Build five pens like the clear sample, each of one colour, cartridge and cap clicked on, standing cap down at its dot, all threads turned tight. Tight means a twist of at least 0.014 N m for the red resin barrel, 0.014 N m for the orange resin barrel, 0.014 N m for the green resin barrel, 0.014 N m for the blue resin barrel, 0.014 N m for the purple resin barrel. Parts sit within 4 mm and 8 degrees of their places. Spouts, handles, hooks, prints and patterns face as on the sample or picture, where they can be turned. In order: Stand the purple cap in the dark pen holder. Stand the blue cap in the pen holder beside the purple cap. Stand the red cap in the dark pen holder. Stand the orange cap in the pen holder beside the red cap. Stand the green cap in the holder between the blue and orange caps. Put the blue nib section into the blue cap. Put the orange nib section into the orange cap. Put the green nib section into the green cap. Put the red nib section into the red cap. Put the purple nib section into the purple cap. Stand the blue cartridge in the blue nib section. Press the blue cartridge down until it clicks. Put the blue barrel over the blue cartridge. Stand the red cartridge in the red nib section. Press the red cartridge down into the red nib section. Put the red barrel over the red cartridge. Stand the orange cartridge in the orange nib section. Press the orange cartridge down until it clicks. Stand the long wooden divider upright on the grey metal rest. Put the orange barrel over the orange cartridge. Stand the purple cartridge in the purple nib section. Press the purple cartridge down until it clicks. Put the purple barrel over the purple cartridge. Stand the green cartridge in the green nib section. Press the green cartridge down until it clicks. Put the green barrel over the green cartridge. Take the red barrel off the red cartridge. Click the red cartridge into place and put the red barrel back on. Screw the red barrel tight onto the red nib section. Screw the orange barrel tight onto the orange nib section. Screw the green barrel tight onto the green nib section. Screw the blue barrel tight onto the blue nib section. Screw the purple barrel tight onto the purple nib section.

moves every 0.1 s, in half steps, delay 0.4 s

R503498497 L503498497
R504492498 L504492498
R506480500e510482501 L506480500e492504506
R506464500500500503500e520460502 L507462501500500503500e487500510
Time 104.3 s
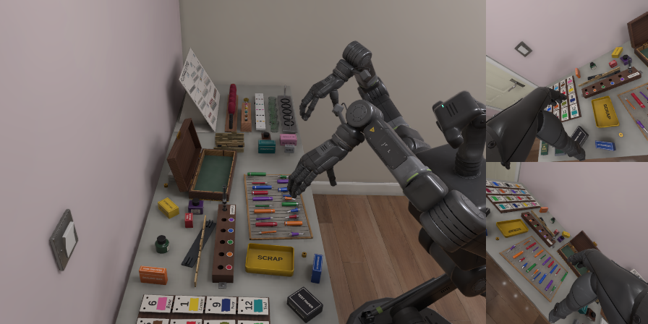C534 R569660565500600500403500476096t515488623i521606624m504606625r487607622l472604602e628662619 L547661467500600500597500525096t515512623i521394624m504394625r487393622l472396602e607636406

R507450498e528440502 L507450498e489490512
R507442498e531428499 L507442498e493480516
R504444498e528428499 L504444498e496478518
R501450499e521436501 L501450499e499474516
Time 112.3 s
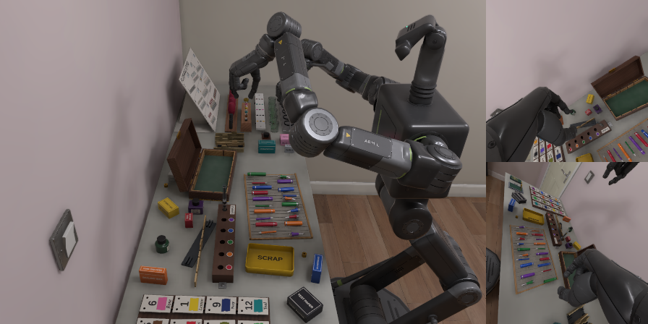C534 R545675595497600501438499421006t516530623i516559624m506544574r490540566l479539559e613666653 L502626530500600500600500498013t515474624i516434625m506456574r490460566l479461559e543620465

R496592460501458501500t499491503i498512504l500500501 Lt499507502
R496592460501458501500t499490503m500500502
R496590463501460501500
R496588463501462501500
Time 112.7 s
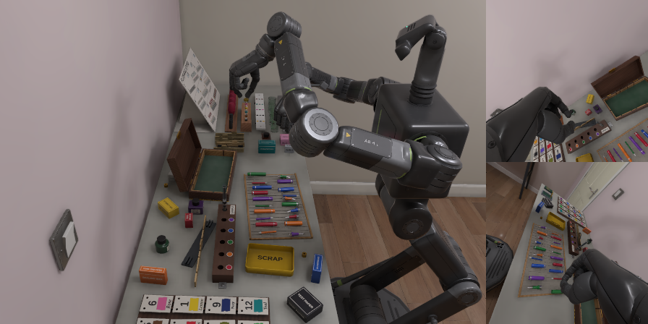C534 R544694587496600501465499406000t516541621i517551622m506544572r490541564l479539558e610677649 L502626530500600500600500498000t516461621i517447622m506456573r490460565l479461559e543620465

R498582468501466501500
R501568476501476501500
R503542486500486500500
R501520493500494500500
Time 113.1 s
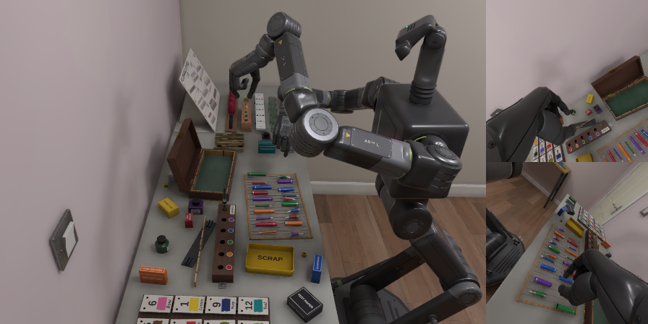C534 R543712580495600500492500400007t515531624i515562625m506544575r490540566l479539560e606687642 L502626530500600500600500498011t515472624i515435625m506456574r490460566l479461560e543620465

hold
hold
hold
hold
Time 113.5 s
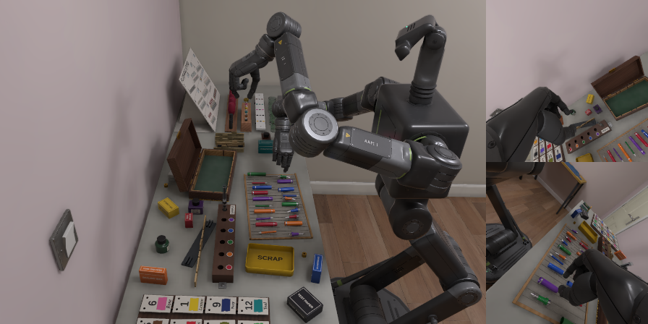C534 R543722576496600500505500400007t515531624i515562625m506544575r490540566l479539560e604692639 L502626530500600500600500498011t515472624i515435625m506456574r490460566l479461560e543620465

hold
R503496497 L504496496
R503494497
L504496496
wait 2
R511520503
R517540505499498501500
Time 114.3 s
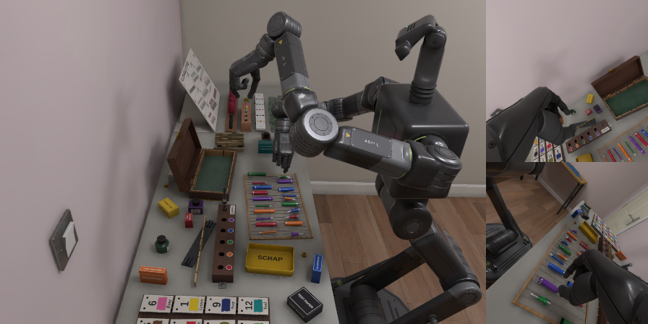C534 R543722576495600500504500400007t515531624i515562625m506544575r490540566l479539560e604692639 L502626530500600500600500498011t515472624i515435625m506456574r490460566l479461560e543620465

R517550505 L503498497
R509544503
R504534498
R503522497
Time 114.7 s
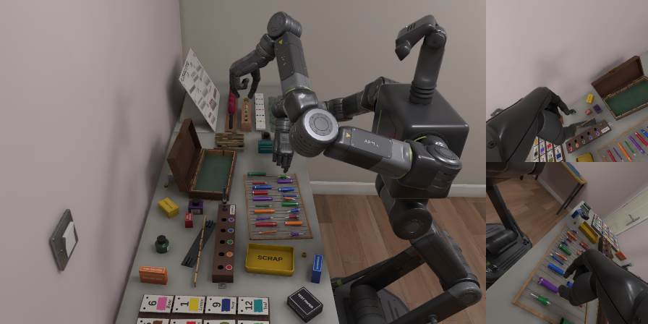C534 R544724577495600500505500400007t515531624i515562625m506544575r490540566l479539560e607692639 L502626530500600500600500498011t515472624i515435625m506456574r490460566l479461560e543620465

hold
R501502499
hold
hold
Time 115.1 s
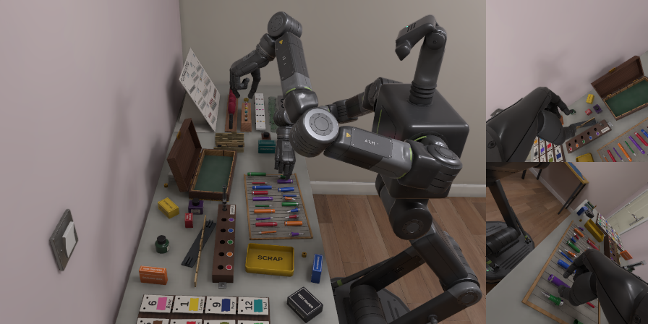C534 R545733577495600499505499400007t515531624i515562625m506544575r490540566l479539560e610694639 L502626530500600500600500498011t515472624i515435625m506456574r490460566l479461560e543620465

R501500499
R501502499
R503506497
R503506497
R501508499
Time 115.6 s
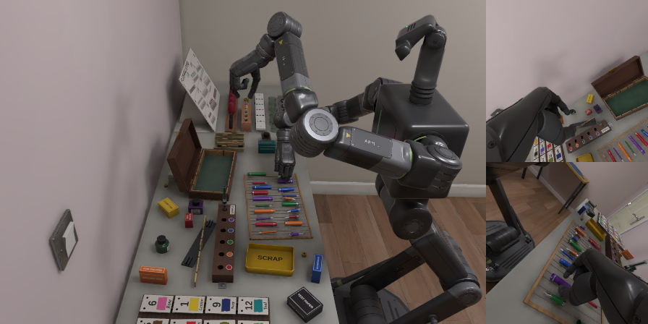C534 R545734578495600499505499400007t515531624i515562625m506544575r490540566l479539560e610694639 L502626530500600500600500498011t515472624i515435625m506456574r490460566l479461560e543620465

R501508499
R501508499
R501506499
R501506499
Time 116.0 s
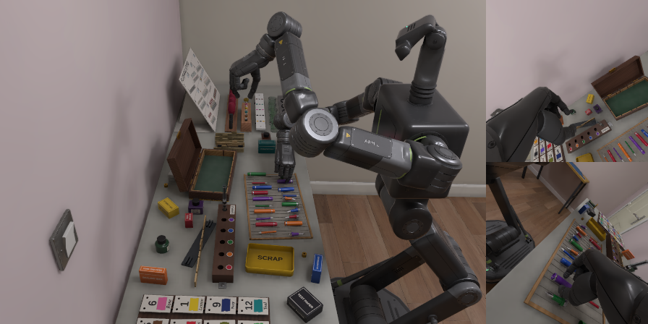C534 R546735578495600499505499400007t515531624i515562625m506544575r490540566l479539560e610694638 L502626530500600500600500498011t515472624i515435625m506456574r490460566l479461560e543620465

R501508499
R501508499
R501498499t500501500
hold
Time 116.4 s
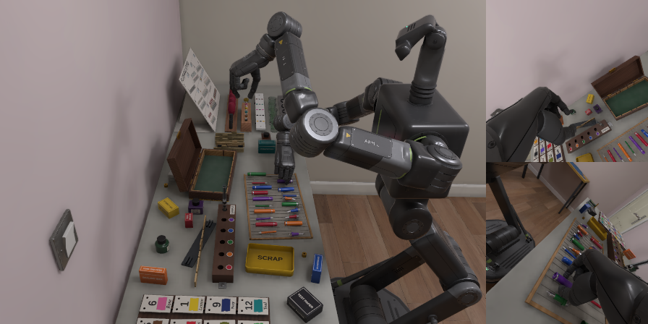C534 R546737578495600499505499400007t515531624i515562625m506544575r490540566l479539560e610695638 L502626530500600500600500498011t515472624i515435625m506456574r490460566l479461560e543620465

hold
hold
hold
hold
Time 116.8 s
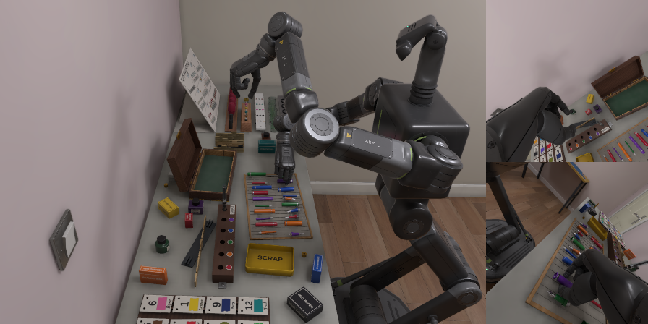C534 R546737577495600499505499400007t515531624i515562625m506544575r490540566l479539560e610695638 L502626530500600500600500498011t515472624i515435625m506456574r490460566l479461560e543620465

Rt500504500i500496500
Ri500495500
Rt500504500
Rt500503499i501496498
Rt501509497i502490496m500500497r500500498l500501498
Rt502516494i503484493r500500497l501500497
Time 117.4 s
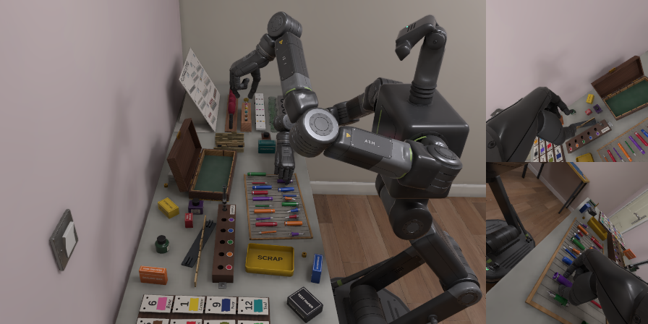C534 R546737577495600499505499400005t515533624i515561626m506544574r490540566l479539560e610695638 L502626530500600500600500498011t515472624i515435625m506456574r490460566l479461560e543620465

Rt502517494i503484494m500500497l501501497
Rm500500497r500500497l501501497
Rm500500497r500500497
Rm500500497l500500498
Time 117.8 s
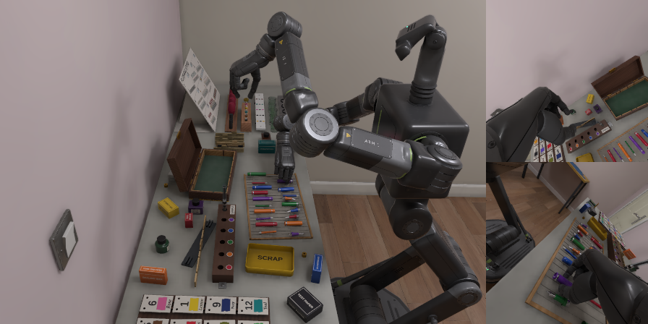C534 R545737577495600499505499400003t515533624i516559625m506544573r490540565l478539559e610695638 L502626530500600500600500498011t515472624i515435625m506456574r490460566l479461560e543620465

Rm500500497r500500497l500500498
R501496499 L503500497
R496478496500500497500m500500497r500501497l500501498 L511508503502502507500e500502486
R489456492500504494500 L521524509503506514500e498506473
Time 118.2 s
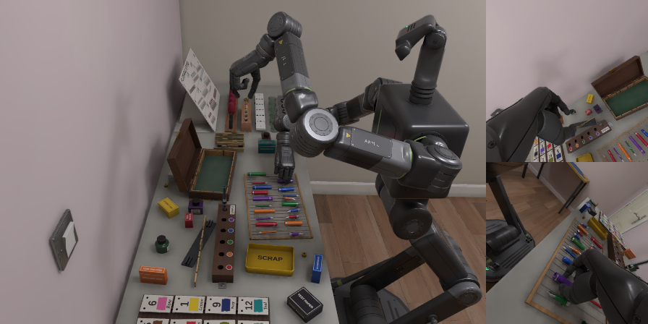C534 R545737577495600499505499400002t515534624i517559625m506544569r490540562l479540555e610695638 L502626530500600500600500498011t515472624i515435625m506456574r490460566l479461560e543620465

R466436478497512480500m500500497r500501498l500501498 L533554518505510524500e499506455
R441432466495522465500 L540584525506512531500e500510445
R414438454492530451500 L547606529508514535500e503504450
R401452450490534444500m500501498r500501499l500501499 L547616529508514535500e498522465
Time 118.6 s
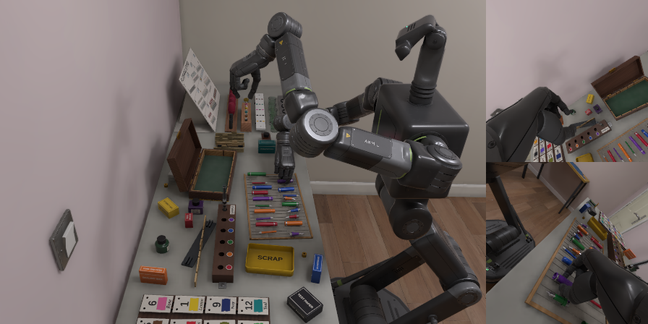C534 R545735577496600499505499400002t515534624i517559625m506544566r490540559l478541553e608694638 L503627530497600501600503498011t515472624i515435625m506456574r490460566l479461560e543621462

R398466447490536441500 L547618529508516532500e493538487
R404478450492536442500 L546618530508514532500
R420486456493530452500t503516494r499501499 L545616532506514534500
R443494467494522466500 L545618532506514534500
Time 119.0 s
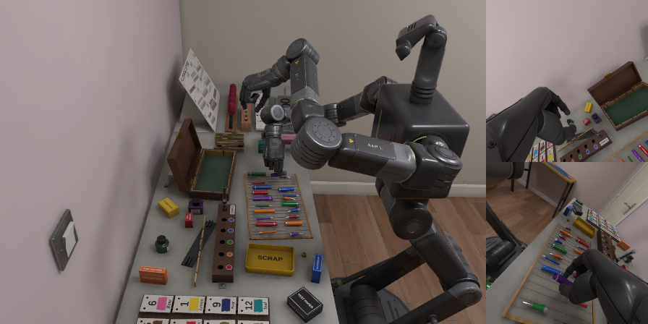C534 R533723570521598494489496401002t515534624i517559625m506544564r490541557l478541552e587696627 L510644536476597505596524490011t515472624i515435625m506456574r490460566l479461560e543623453

R470498482495512482500 L540618530506514534500
R490498493498506493500 L537618530508514532500
L535620530508514532500
L529618531506512531500
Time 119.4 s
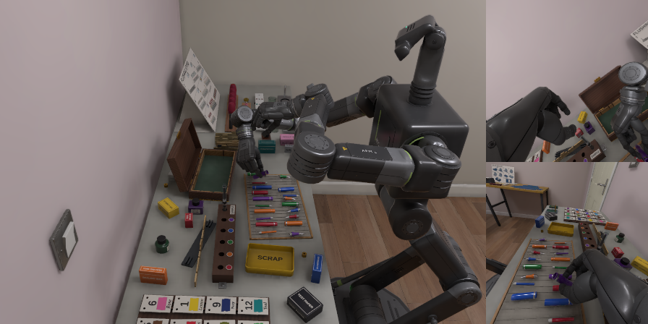C534 R517719561552583481466499406003t515535624i517559625m506545562r490542556l478542551e569692613 L517667542456589513587546483011t515472624i515435625m506456574r490460566l479461560e541636455

L520616531508512530500e515606536
L512606528506510525500e526620516
L502580521505508518500e528606499
R501498499 L495552514502504513500e525578494
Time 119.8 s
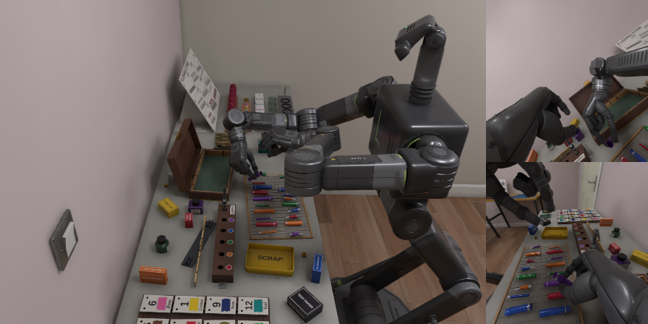C534 R514718559556580477463500407003t516535624i517560625m506545562r489542556l478542551e568692611 L524691549439576521573565478011t515472624i515435625m506456574r490460566l479461560e540654464

L493524507e514540494
hold
hold
hold
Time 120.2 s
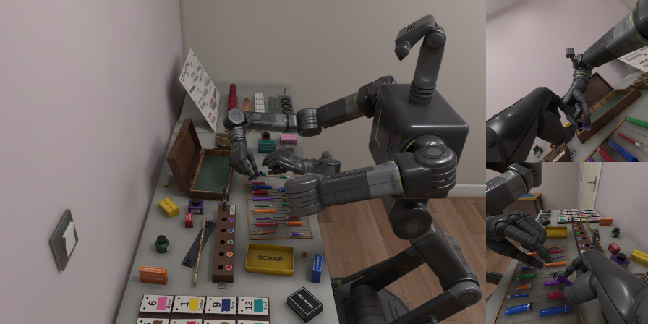C534 R514719559555580477463500407003t516535624i517560625m506545562r489542556l478542551e568692611 L525710555430565528561576476011t515472624i515435625m506456574r490460566l479461560e545674466

L500498497
hold
L496502499
Rt503515495r500501500 L486512503e510522493
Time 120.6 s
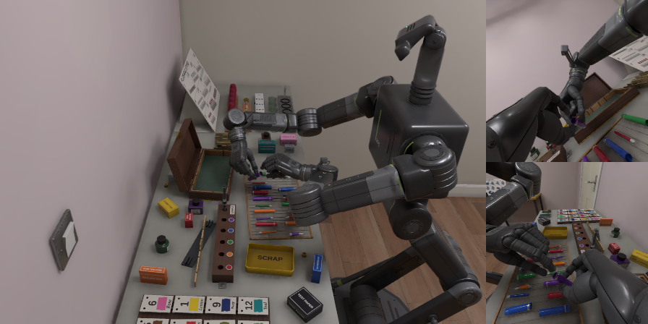C534 R514719559555580477463500407003t516535624i517560625m506545562r489542556l478542551e568692611 L524712556429564528559577475011t515472624i515435625m506456574r490460566l479461560e546676465

L479518505e515532493
L482520505
L487512505
hold
hold
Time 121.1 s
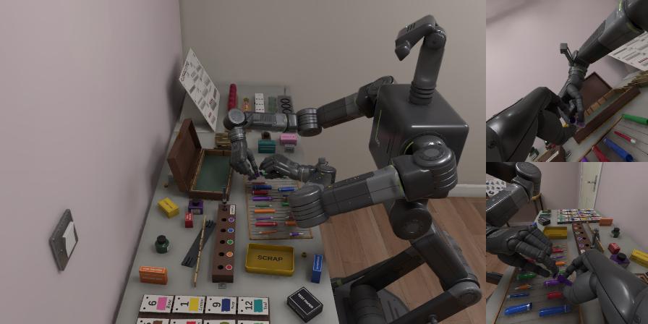C534 R514719560555580477463500407003t516535624i517559625m506545562r490543556l478542551e568692611 L521714556429564528560576475011t515472624i515435625m506456574r490460566l479461560e548679464

hold
Lt500497500
Lt500495500i500503501
Lt500495500
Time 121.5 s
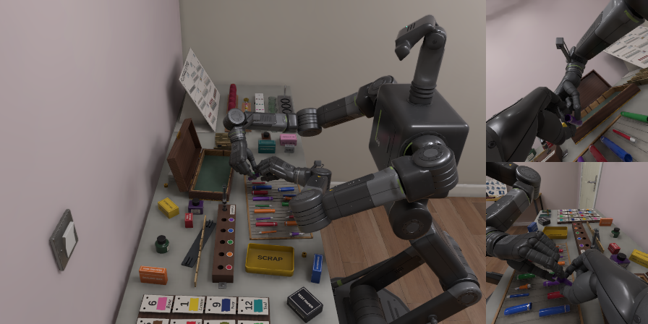C534 R514719559555580477463500407003t517535624i517559625m506545562r490543556l478542551e568692611 L520716557429564528559577475011t515472624i515435625m506456574r490460566l479461560e548680464

Lt500495500i500504500
Lt500496500i500506500
Lt500496500i500502500
Lt500497499i500505499r500500499
Lt501493498i502509497m500500497r500500497l500500497
Lt501492497l501500497
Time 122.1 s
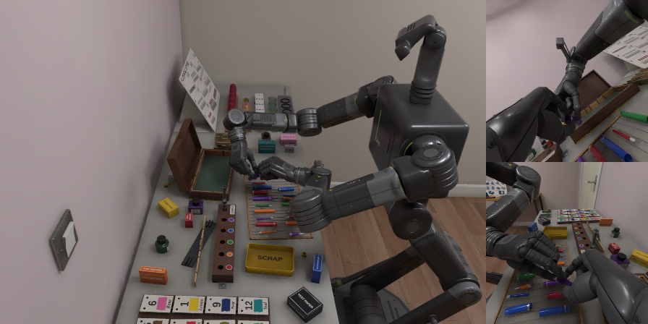C534 R514719559555580477463500407003t517535624i517559625m506545562r490543556l478542551e568692611 L520716557429564528559577476004t515467625i515438626m506456574r490460566l479461560e548680464

Lt501490497i502510497m500500497r500500497
Lm500500497r500500497l501499497
Lm500500497r500500497
Lm500500497r500500497
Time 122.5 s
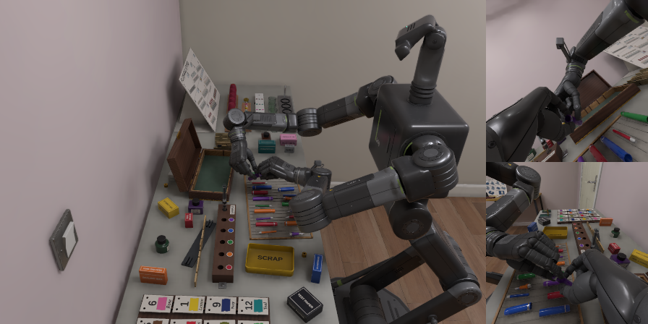C534 R514719559555580477463500407003t517535624i517559625m506545562r490543556l478542551e568692611 L520716557429564528559577476003t515466625i516439626m506456572r490460564l479461558e548680464

Lm500500497r500500497l500500498
Rt501509497i500491497
Rt500501500i500499500 Lm500500497r500499497l500500498
Rt500499500i500501500
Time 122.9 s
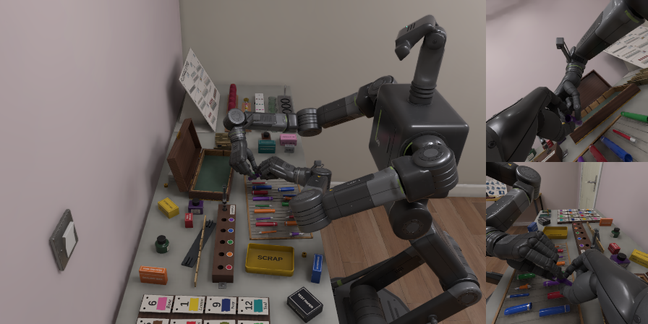C534 R514719559555580477463500407003t517535624i517559625m506545562r490543556l478542551e568692611 L519716557429564528559577476003t515466624i516439626m506456569r490460561l479460555e548680464

Rt500499500i501502500 Lm500500497l500499498
Rt500498500i500502500
Rt500498500i500502500 Lm500499498r499499499
Ri500502500
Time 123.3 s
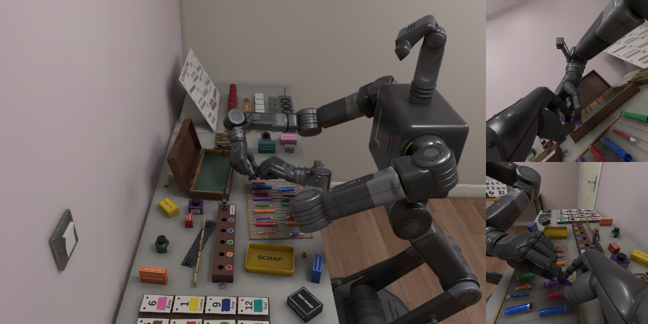C534 R514719559555580477463500407005t516533624i517561626m506545562r490543556l478542551e568692611 L519716557429564528559577476003t515466624i516440626m506456565r490459558l479460553e548680464

Rt500498500i500502500m500499504r500499502l500499501
Rt499498500i499502500m500499506r500498506l501498504 Lr500498499l500499500
Rr500499504l501497505
R500496500m500501505r500497504l500499504
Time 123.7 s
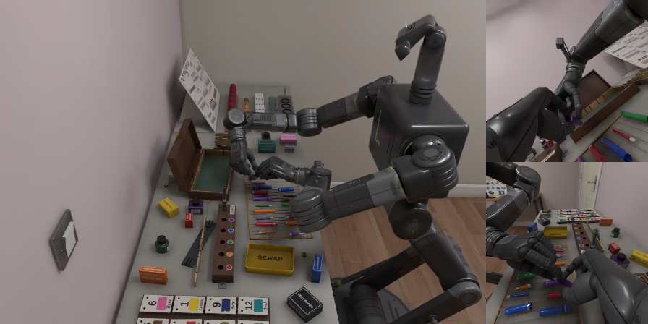C534 R514719559555580477463500407008t516531624i517563625m506545562r490543556l478542551e568692611 L520716557429564528559577475003t514466624i516440626m506455563r490459557l478459551e548680464

R497492500i499500500m500501504r500498504l500500502
R490482502l500500502
R485470505m500500502
R483468506t500499500m500500502r500500502l501500502
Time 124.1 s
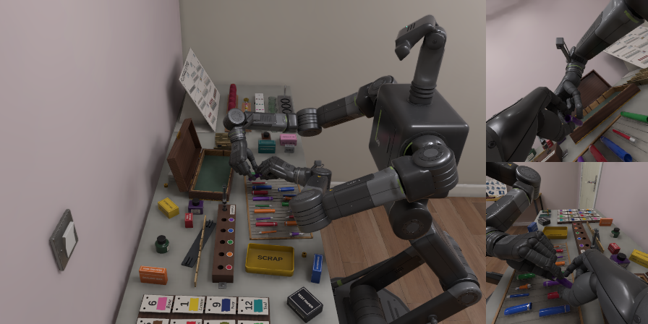C534 R514719560555580477463500407011t515529624i516565626m506544568r490541561l478540556e568692611 L520716557429564528559577475003t514466624i516440626m506455563r490457556l478458551e548680464

R489478503r500501501 Lt503490497
Rm500500502r500501501
Rr500501501l500500501
Rm500499501
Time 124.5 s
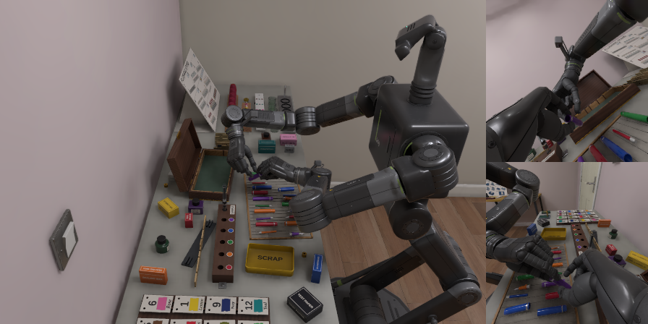C534 R511714561555580477463500407011t515529624i515565626m506544572r490539565l478540558e565689610 L520716557429564528559577476003t514466624i516440626m506455563r490457556l478458551e548680464

Rm500499501l500499501
hold
hold
R501500499
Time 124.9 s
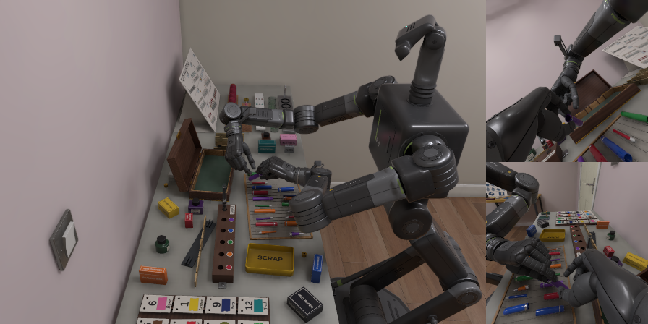C534 R510713561555580477463500407011t515528624i515565626m506543574r490540566l478539559e564688610 L520716557429564528559577476003t516465624i516440626m506455563r490457556l478458551e548680464

hold
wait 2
L503480497
L504460496
L507426493499500499500e483462492
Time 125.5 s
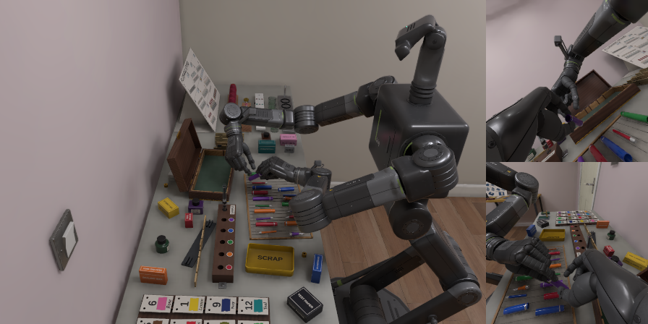C534 R510714561555580477463500407011t515528624i515565626m506543574r490540566l478539560e564688610 L520716557429564528559577476003t516465624i516440626m506455563r490457556l478458551e548680464

L507404487497500494500e477446486
L502386480494500489500e474432475
L495386470491502483500e478426462
L485388458488504478500e482416447
L473398447485504472500e487410432
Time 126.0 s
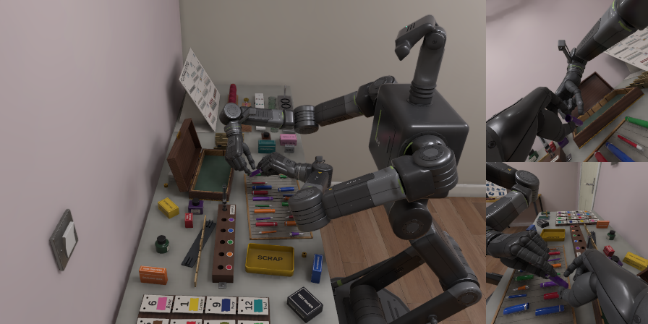C534 R510714561555580477463500407011t515528624i515565626m506543574r490540566l478539560e564688610 L520707556429565528560576475003t516465624i516440626m506455563r490457556l478458551e545674463

R503498497 L465418438482506466500
L458438434481506462500
L448466428479506458500
L439490422479506455500
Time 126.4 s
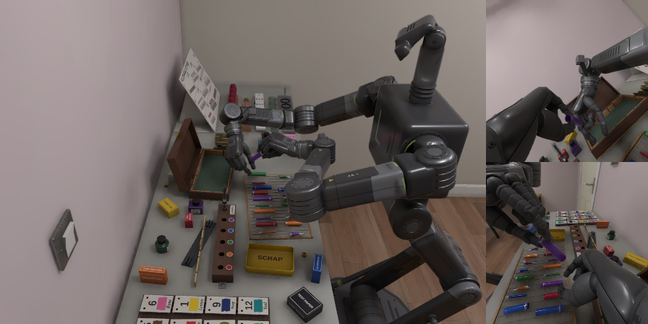C534 R510714561555580477463500407011t515528624i515565626m506543574r490540566l478539560e564688610 L519686550439575524569566469003t516465624i516440626m506455563r490457556l478458551e542658453

L435522421479508455500e520468439
L432546424481508459500
L438570435484506465500
L444586446487504471500
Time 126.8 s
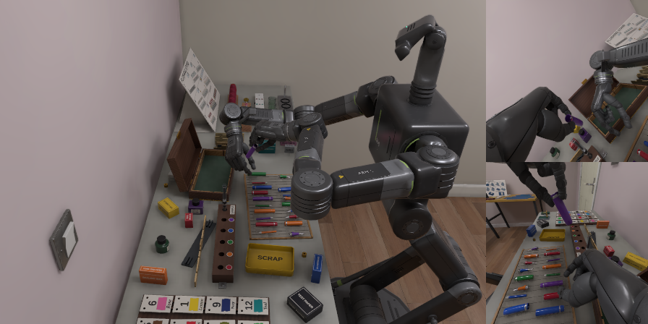C534 R510714561555580477463500407011t515528624i515565626m506543574r490540566l478539560e565688610 L510676536461591515581541459003t516465624i516440626m506455563r490457556l478458551e544646438

L452598457488502478500
L458604466491502483500
L467602477496502490500e499542510
L473598482497502494500e499540513
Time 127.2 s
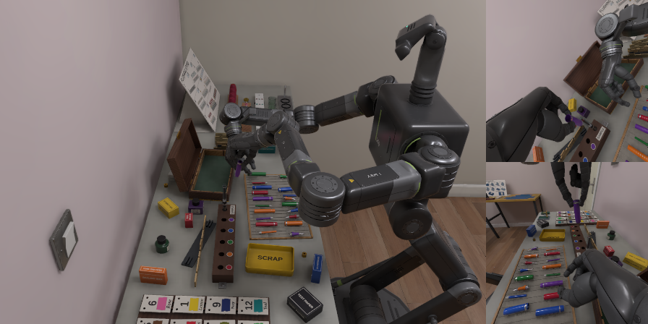C534 R510714561555580477463500407011t515528624i515565626m506543574r490540566l478539560e565688610 L498686522487599504587513452003t516465624i516440626m506455563r490457556l478458551e546646431

L481578488
L487554493
L494528497
hold
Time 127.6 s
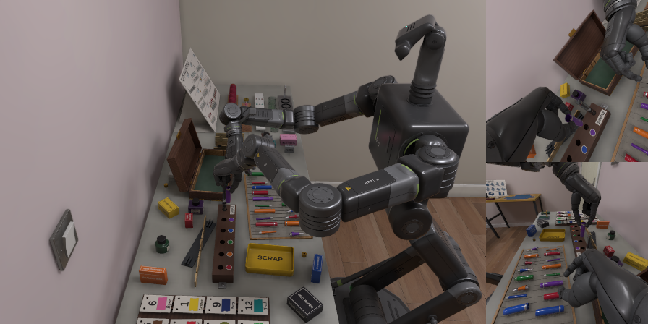C534 R510714561555580477463500407011t515528624i515565626m506543574r490540566l478539560e565689610 L490707516499600499587501450003t516465624i516440626m506455563r490457556l478458551e546654433

hold
L501496499
hold
L500500497
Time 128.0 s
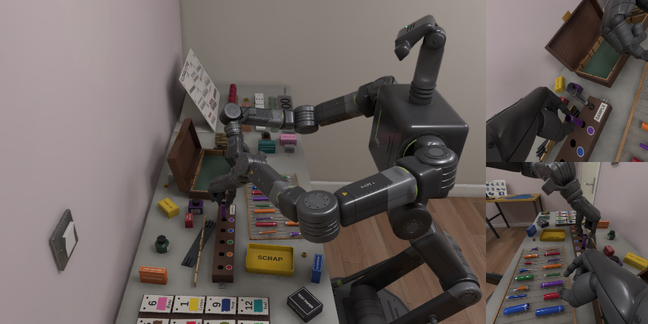C534 R510714561555580477463500407011t515528624i515565626m506543574r490540566l478539560e565688610 L487717515499600499586500450003t516465624i516440626m506455563r490457556l478458551e547659434

L501504496501500499500
L503508494504500498500
L503510497
L503510497
L501510499
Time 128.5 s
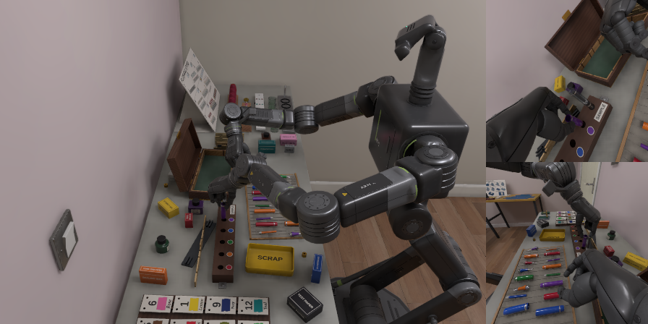C534 R510714561555580477463500407011t515528624i515565626m506543574r490540566l478539560e565688610 L487718514499600499586500450003t516465624i516440626m506455563r490457556l478458551e547659434

L501510499
L503512500
L503512500
L501510499
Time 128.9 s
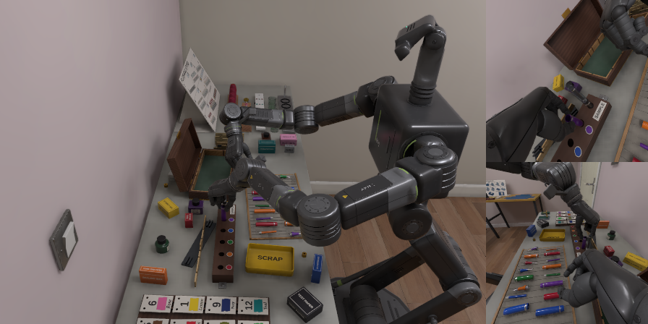C534 R510714561555580477463500407011t515528624i515565626m506543574r490540566l478539560e565688610 L487720514500600500586501450003t516465624i516440626m506455563r490457556l478458551e547660433

L501510499
L501510499
L503510500
L503510500
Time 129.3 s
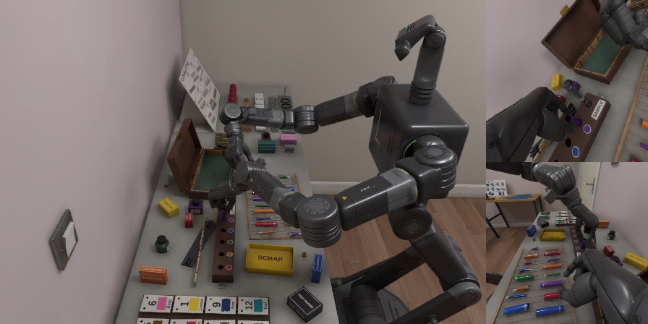C534 R510714561555580477463500407011t515528624i515565626m506543574r490540566l478539560e565688610 L487723514500600500586501450003t516465624i516440626m506455563r490457556l478458551e547662434

L503510500
hold
hold
hold
